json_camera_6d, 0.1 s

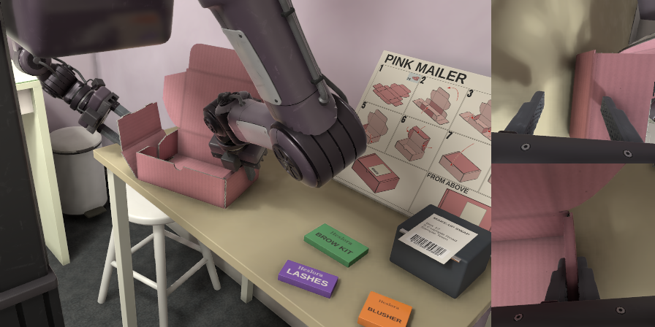R 3 22 1057, 20 56 81, 89 25 -39, 10. L -283 -72 1155, 78 60 18, 57 -56 -60, 68. Base. Camera 551, 5 -88 -47
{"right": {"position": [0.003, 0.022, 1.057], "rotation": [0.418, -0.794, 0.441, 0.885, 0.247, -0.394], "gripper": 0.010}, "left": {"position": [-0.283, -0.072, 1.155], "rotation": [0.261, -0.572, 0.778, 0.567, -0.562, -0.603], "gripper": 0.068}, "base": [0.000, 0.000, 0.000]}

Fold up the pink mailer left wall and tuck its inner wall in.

{"right": {"position": [0.001, 0.026, 1.058], "rotation": [0.420, -0.785, 0.456, 0.888, 0.252, -0.385], "gripper": 0.000}, "left": {"position": [-0.255, -0.064, 1.152], "rotation": [0.226, -0.581, 0.782, 0.514, -0.611, -0.602], "gripper": 0.068}, "base": [0.000, 0.000, 0.000]}
